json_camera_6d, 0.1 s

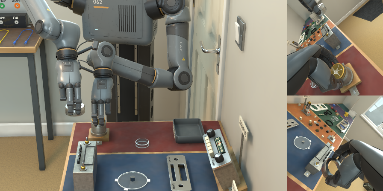R -207 28 1442, -1 91 41, 12 41 -90, 50, tips 17 13 124, 27 80 125, 6 80 125, -14 43 56. L -152 76 1629, 0 90 43, -4 -43 90, 40, tips 17 -18 123, 26 -76 125, 6 -74 124, -13 -40 65. Camera 1631, 0 -91 -42
{"right": {"position": [-0.207, 0.028, 1.442], "rotation": [0.992, -0.047, 0.116, 0.125, 0.412, -0.903], "gripper": 0.050, "thumb": [0.017, 0.013, 0.124], "index": [0.027, 0.080, 0.125], "middle": [0.006, 0.080, 0.125], "ring": [-0.014, 0.043, 0.056]}, "left": {"position": [-0.152, 0.076, 1.629], "rotation": [-0.999, 0.018, -0.033, -0.038, -0.425, 0.904], "gripper": 0.040, "thumb": [0.017, -0.018, 0.123], "index": [0.026, -0.076, 0.125], "middle": [0.006, -0.074, 0.124], "ring": [-0.013, -0.040, 0.065]}}

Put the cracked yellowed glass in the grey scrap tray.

{"right": {"position": [-0.207, 0.028, 1.442], "rotation": [0.992, -0.047, 0.115, 0.124, 0.412, -0.903], "gripper": 0.035, "thumb": [0.021, 0.051, 0.114], "index": [0.025, 0.060, 0.122], "middle": [0.006, 0.061, 0.120], "ring": [-0.013, 0.043, 0.056]}, "left": {"position": [-0.152, 0.070, 1.625], "rotation": [-0.999, 0.018, -0.033, -0.037, -0.426, 0.904], "gripper": 0.024, "thumb": [0.017, -0.023, 0.123], "index": [0.026, -0.070, 0.124], "middle": [0.006, -0.069, 0.123], "ring": [-0.013, -0.040, 0.062]}}
